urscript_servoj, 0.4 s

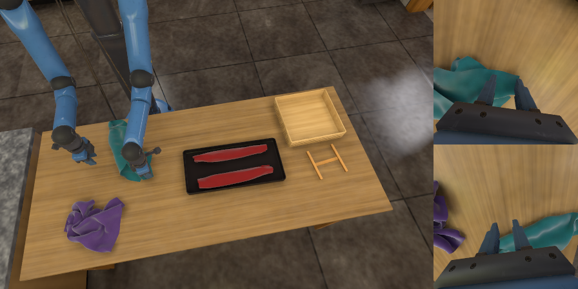R joints -13 17 91 0 -107 -79, 523 -116 102, 0 0 -100, -100 -3 0, 30. L joints -12 30 58 0 -88 -65, 595 110 31, -1 0 -100, 97 23 0, 40. Torso joints 757. Base. Camera 1044 387 1121, -44 5 -90, 16 99 -2
servoj([-0.2203, 0.2889, 1.5911, 0.0011, -1.8754, -1.3839]) # right
rq_move(174) # right
servoj([-0.2032, 0.5165, 1.0144, -0.0029, -1.5366, -1.1393]) # left
rq_move(147) # left
set_torso([0.757])
set_base([0.000, 0.000, 0.0000])

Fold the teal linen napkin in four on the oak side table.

servoj([-0.2202, 0.2893, 1.5899, 0.0013, -1.8750, -1.3840]) # right
servoj([-0.2027, 0.5170, 1.0065, -0.0033, -1.5257, -1.1409]) # left
